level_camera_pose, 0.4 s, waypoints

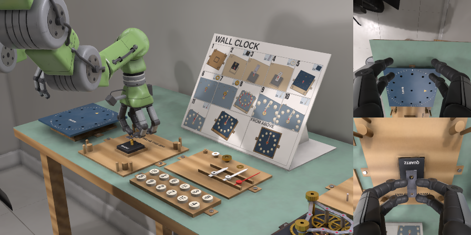R -136 552 1355, 0 100 0, -65 0 76, 13, tips 18 -15 130, 18 14 130, -18 14 130, -18 -16 130. L -414 493 1638, 0 100 0, 76 0 65, 80, tips 18 48 147, 18 -48 147, -18 -48 147, -18 47 147. Base. Camera 588, -2 35 94, 100 6 0
R466638589500600500435500576013t500500500i500500500m500500500r500500500 L397623659500600500576500565080t500500500i500500500m500500500r500500500 B500500500

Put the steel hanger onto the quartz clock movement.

R466640589500600500435500576000t500502499i500496499m500496497r500506497
